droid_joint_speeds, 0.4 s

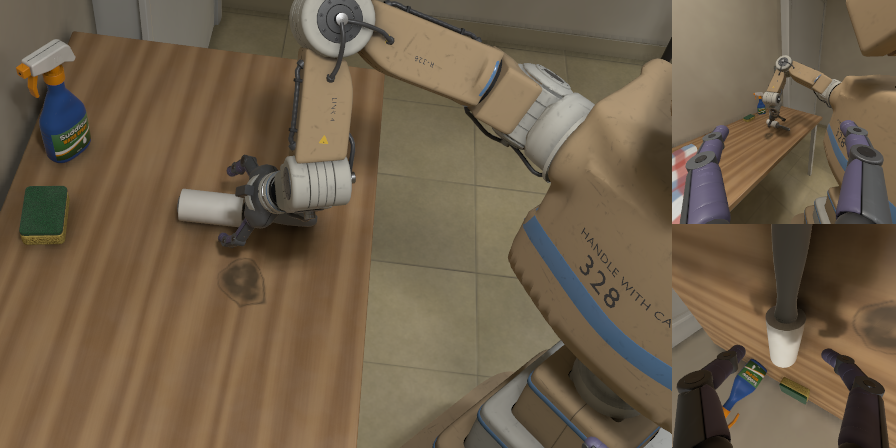R joints -52 137 19 121 -74 -20 105, 314 -564 69, 8 -64 -76, 62 63 -47, 90, tips 0 -54 146, 0 53 146. L joints 134 66 -124 126 14 40 -163, 298 99 415, -11 -99 -7, -99 11 2, 126, tips 0 75 146, 0 -74 147. Torso joints 431. Camera 827 147 1173, -45 -42 -79, -76 64 9

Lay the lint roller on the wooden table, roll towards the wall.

[0.53, 0.26, 0.00, 0.42, -0.11, 0.45, 0.24, 0.28, 0.000, 0.000, 0.000, 0.000, 0.000, 0.000, 0.00, 0.00, 0.00, 0.00, 0.00, 0.00, 0.00, 0.00, 0.000, 0.000, 0.000, 0.000, 0.000, 0.000, -0.001]
